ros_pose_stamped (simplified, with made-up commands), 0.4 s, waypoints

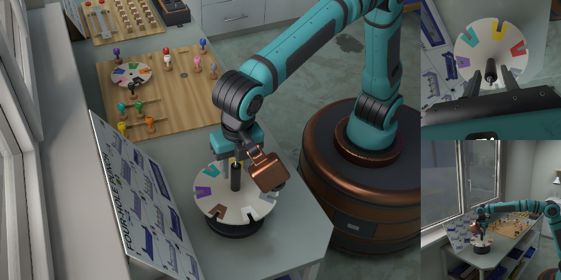R 768 329 171, 0 -1 -100, -100 0 0, 44. Camera 1050 970 956, -23 -68 -70, -94 35 -2
pose: {position: {x: 0.7678, y: 0.3285, z: 0.1708}, orientation: {x: 0.706, y: -0.708, z: 0.002, w: 0.002}}
gripper: {position: 0.0437}

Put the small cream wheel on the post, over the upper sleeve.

pose: {position: {x: 0.7674, y: 0.3262, z: 0.1997}, orientation: {x: 0.707, y: -0.708, z: 0.002, w: 0.002}}
